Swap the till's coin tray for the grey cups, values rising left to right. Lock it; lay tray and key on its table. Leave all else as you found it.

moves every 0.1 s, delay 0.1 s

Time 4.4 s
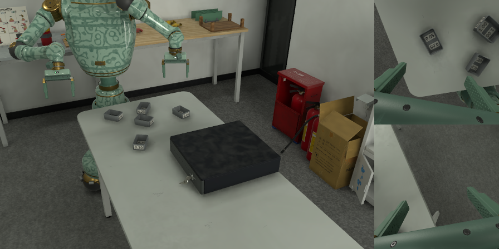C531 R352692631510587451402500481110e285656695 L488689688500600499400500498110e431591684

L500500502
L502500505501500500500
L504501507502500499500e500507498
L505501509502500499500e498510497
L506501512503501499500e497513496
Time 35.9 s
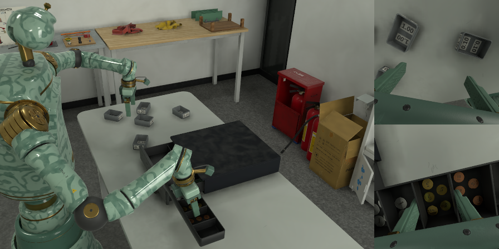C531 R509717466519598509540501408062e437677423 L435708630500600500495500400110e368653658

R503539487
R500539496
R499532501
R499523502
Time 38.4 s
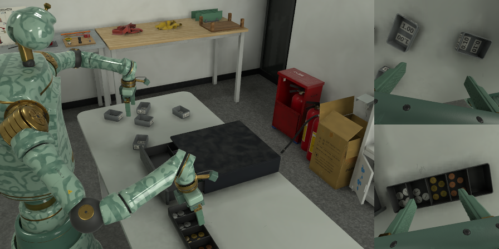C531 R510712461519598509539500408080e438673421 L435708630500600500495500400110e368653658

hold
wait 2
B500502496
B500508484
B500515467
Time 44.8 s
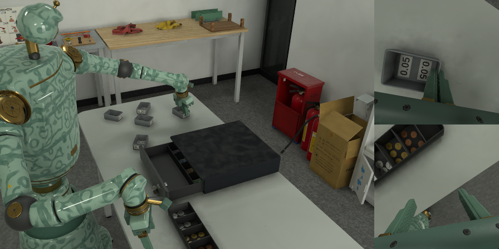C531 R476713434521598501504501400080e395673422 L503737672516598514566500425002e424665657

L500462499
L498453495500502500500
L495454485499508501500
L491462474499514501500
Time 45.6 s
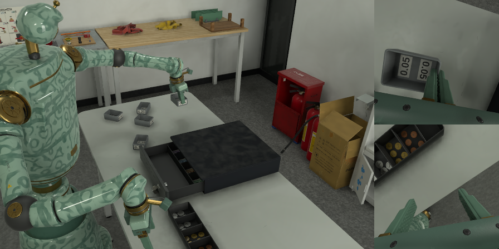C531 R476713434521598501504501400080e395673422 L497713654520598509539500408002e415655668

L486501461499520501500
L487500461500519501500
L487500462500519500500e499498501
L486500462499520500500
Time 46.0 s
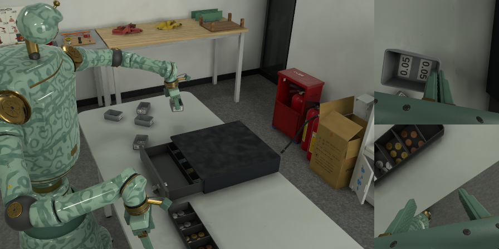C531 R476713434521598501504501400080e395673422 L491713638521598503511501401002e414655669

L486500463499519500500
L486500462499519501500
L486500462500519501500
L486500462500519500500
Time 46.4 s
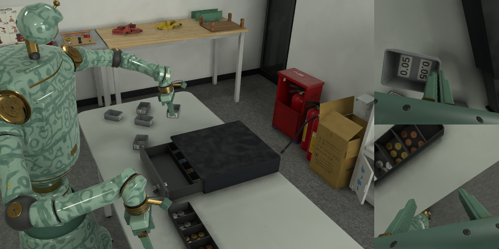C531 R476713434521598501504501400080e395673422 L485713621521598496482500402002e415656667

L486499463500519500500
L486499463499519500500
L486500462499519500500
L486500462500519500500
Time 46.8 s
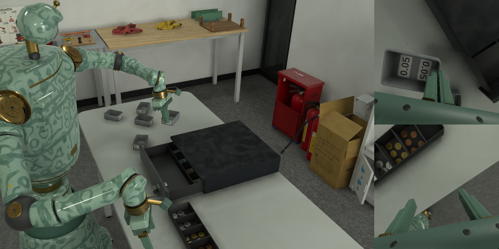C531 R476712434521598501504501400080e395673422 L478713605519598490455500411002e419660664

L486499462500519500500
L486499463500519501500
L485500463499519501500
L485500462499519500500
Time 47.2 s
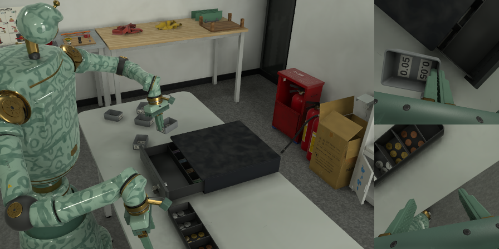C531 R476713434521598501504500400080e395673422 L472713589515598486431500428002e424664658

L485499462500519500500
L486500463500519500500
L486507465499518500500
L487513469499516500500
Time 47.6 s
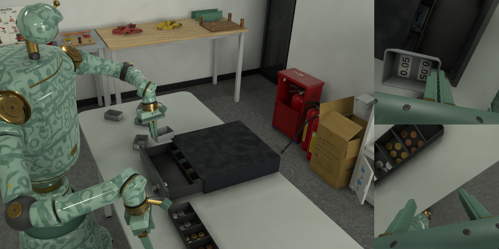C531 R476713434521598501504500400080e395673422 L466714573511598482413500450002e430669649

L492519481500510500500
L497521493500504500500
L498514499
hold
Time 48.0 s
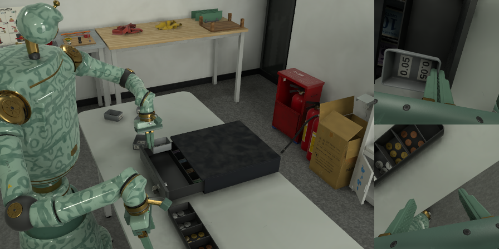C531 R476713434521598501504501400080e395673422 L464722568508598481409499458002e430674645

hold
hold
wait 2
L500500499500502500500
L500502499500503500500
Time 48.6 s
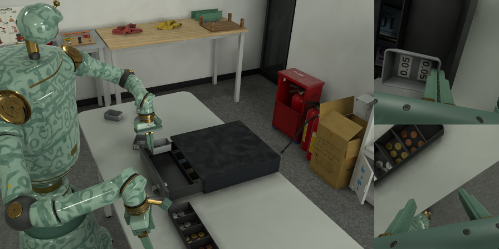C531 R476713434521598501504501400080e395673422 L464722568508598481409500459002e430674645

L500509499
L499517500
L498522501
L499523502
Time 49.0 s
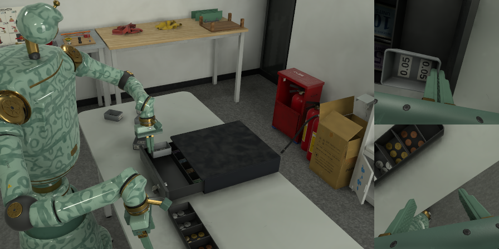C531 R476713434521598501504501400080e395673422 L464729568508598480408499461002e428677644

L498517504
L497508507
L497502505
hold
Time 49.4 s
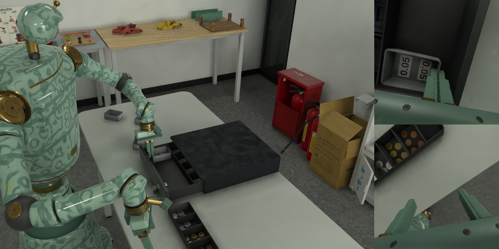C531 R476713434521598501504501400080e394673422 L463733569508598480408500461002e426678645

hold
L499500502
L499499500500500500500
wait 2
L500500501
L499499500
L499499500
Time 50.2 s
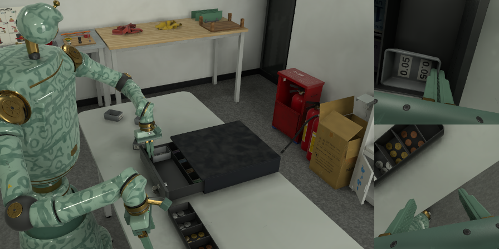C531 R476713434521598501504501400080e395673422 L463733569508598480408500461002e426679645

hold
hold
L500500500500500500511
hold
hold
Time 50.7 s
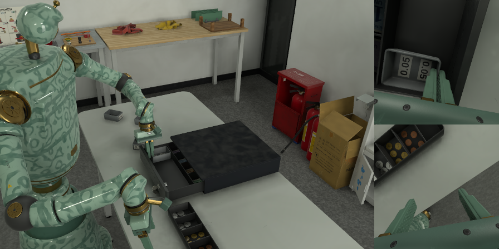C531 R476713434521598501504501400080e395673422 L463733569508598480408500461013e426679645

hold
hold
L500493501
L501484503
L502470504
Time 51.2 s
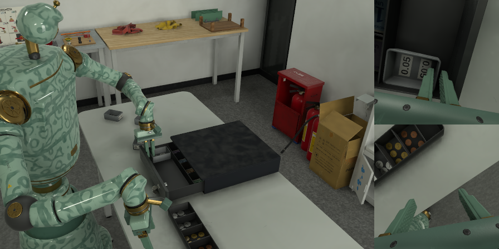C531 R476713434521598501504501400080e395673422 L463730569508598480408500461013e427677646

L501457502501499501511
L497460505502494501500
L493473511502487502500
L491488515502483503500
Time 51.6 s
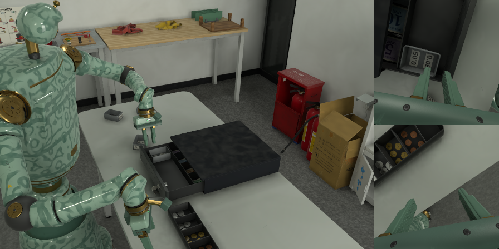C531 R476713434521598501504501400080e395673422 L462715572509598483412499452024e430669649

L490499516502482504500
L490505516503481504500
L490507515503481503500
L490508516503482503500
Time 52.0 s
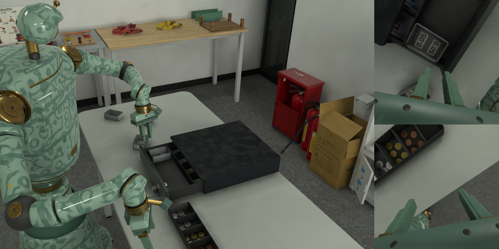C531 R476713434521598501504501400080e395673422 L458716579508599488429497429024e428666653

L490508516502482503500
L490508516502482503500
L489509515503482503500
L489509515503482503500
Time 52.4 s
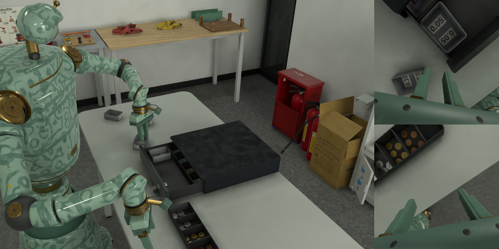C531 R476712434521598501504501400080e395673422 L454720586506600494451497413024e424665657

L490508516502482503500
L490508516502482503500
L490508515503483503500
L491507512503486503500
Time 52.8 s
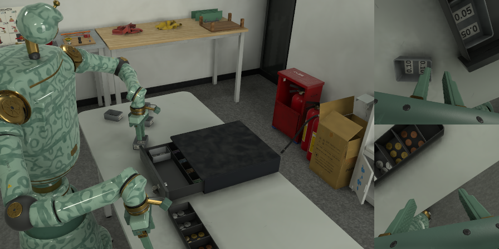C531 R476712434521598501504501400080e395673422 L450724593502600498477499403024e421664661

L493505509502489502500
L496502506501493501500
hold
hold
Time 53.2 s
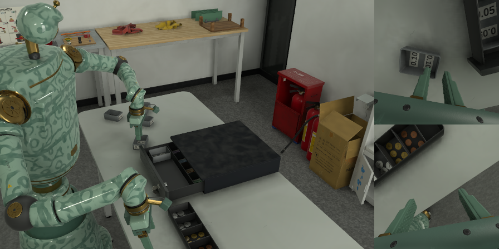C531 R476712434521598501504501400080e395673422 L448725595500600500488500401024e419663662

L500501500
L499507499
L498514498500499500500
L497521498
L498525498500499500500
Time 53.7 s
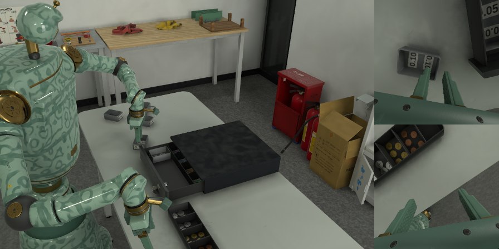C531 R476712434521598501504501400080e395673422 L448730595500600500488500401024e419666661

L499523499
L499517500
L499509500
hold
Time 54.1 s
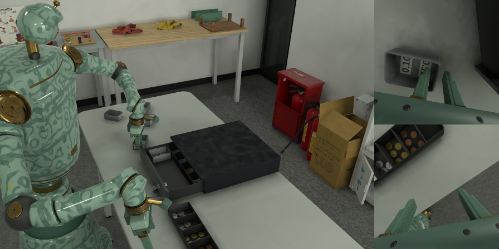C531 R476713434521598501504501400080e395673422 L447739594500600500489500401024e418670659

hold
L500499500500500500476
hold
hold
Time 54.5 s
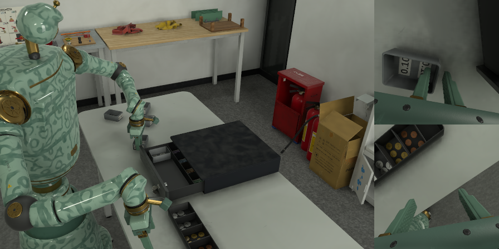C531 R476712434521598501504501400080e395673422 L447739594500600500489500401004e418670659

hold
hold
hold
L500489500
L500476500
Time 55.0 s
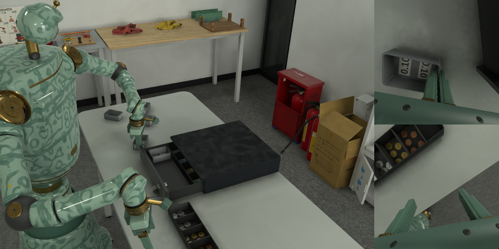C531 R476713434521598501504501400080e395673422 L447737594500600500489500401002e418669660

L501462498500501500500
L503454495500503500500
L507457487500509501500
L511467480500515501500
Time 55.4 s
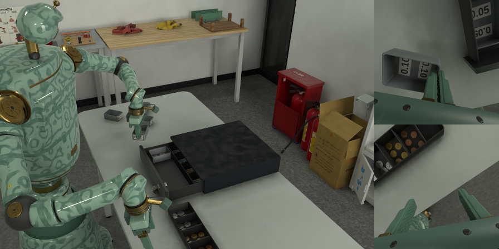C531 R476712434521598501504500400080e395673422 L449720592500600500483500402002e423662660

L514481475500519500500
L515491474500520500500
L514496474500519500500
L514498475499519500500e516510475
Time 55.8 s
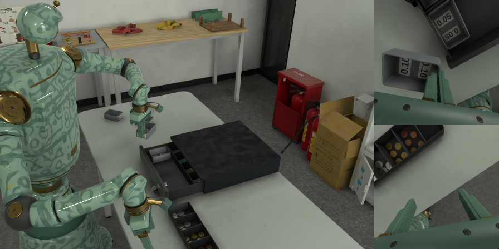C531 R476713434521598501504500400080e395673422 L455714581500600500455500411002e433663650

L514500475499519500500
L514500475500519499500
L514500474500518499500
L514500474500518500500
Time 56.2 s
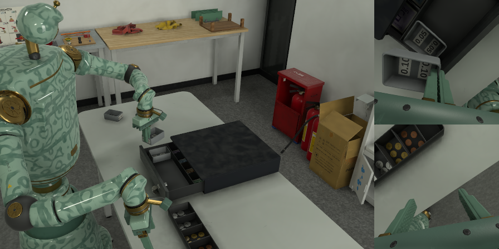C531 R476712434521598501504500400080e395673422 L461715570500600500432500427002e439667639

L514499475500519500500
L513500476499519499500
L513502475499519499500
L512506477500517500500
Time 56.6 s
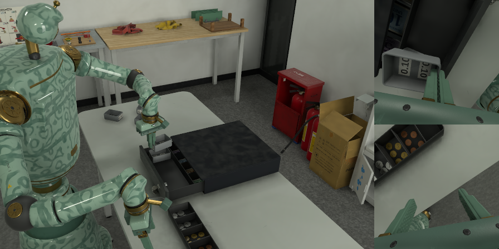C531 R476712434521598501504500400080e395673422 L467715559500600500414500449002e444669627

L509512483500512499500e499513480
L505517491500507499500e494516488
L502512497500503499500
hold
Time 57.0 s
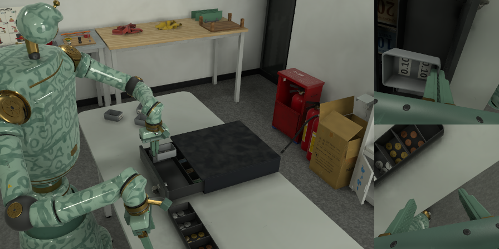C531 R476713434521598501504500400080e395673422 L470721554500600501408501461002e443673621

hold
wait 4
L499499501
hold
hold
